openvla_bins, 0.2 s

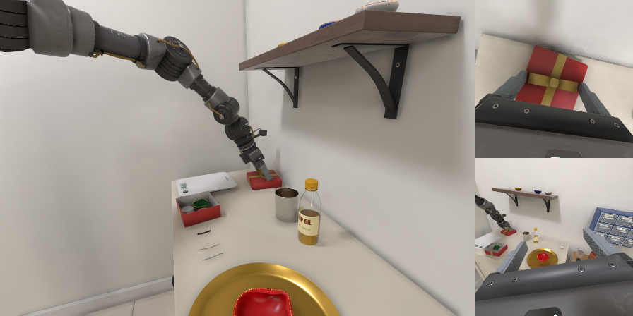R -228 -46 12, 84 -13 53, 52 -11 -85, 110. L 102 56 872, 49 78 39, 28 28 -92, 102. Camera 365, -5 -95 -30

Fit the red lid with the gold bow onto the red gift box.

128 128 128 128 128 128 255 127 128 128 128 128 128 222
